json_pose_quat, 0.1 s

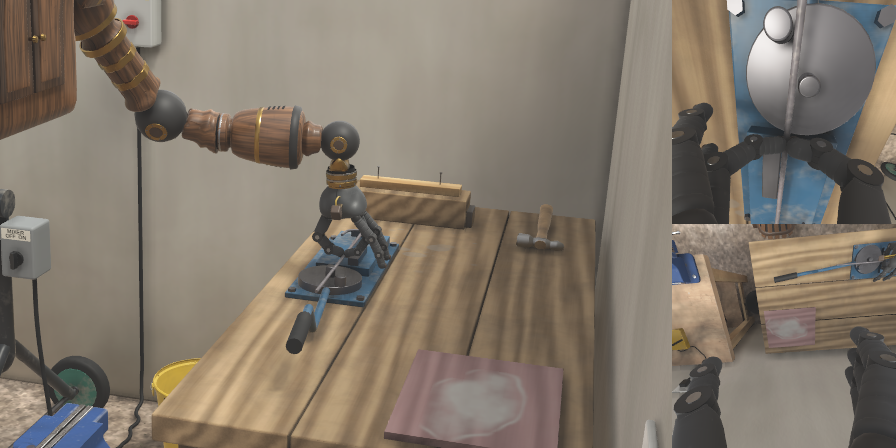R 666 23 638, 0 0 -100, 0 100 0, 126, tips 0 -75 145, 23 74 147, 0 74 147, -23 74 147. L 533 504 54, 9 3 -100, -100 -1 -9, 0, tips 0 12 129, 23 -78 145, 0 -5 132, -23 -78 145. Camera 944 -1423 728, -21 93 -30, 97 23 4
{"right": {"position": [0.666, 0.023, 0.638], "rotation": [0.000, -0.001, -1.000, 0.000], "gripper": 0.126, "thumb": [0.000, -0.075, 0.145], "index": [0.023, 0.074, 0.147], "middle": [0.000, 0.074, 0.147], "ring": [-0.023, 0.074, 0.147]}, "left": {"position": [0.533, 0.504, 0.054], "rotation": [0.040, -0.709, 0.704, -0.020], "gripper": 0.000, "thumb": [0.000, 0.012, 0.129], "index": [0.023, -0.078, 0.145], "middle": [0.000, -0.005, 0.132], "ring": [-0.023, -0.078, 0.145]}}

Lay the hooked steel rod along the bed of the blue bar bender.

{"left": {"position": [0.532, 0.503, 0.045], "thumb": [0.000, 0.001, 0.121], "middle": [0.000, 0.010, 0.122]}}
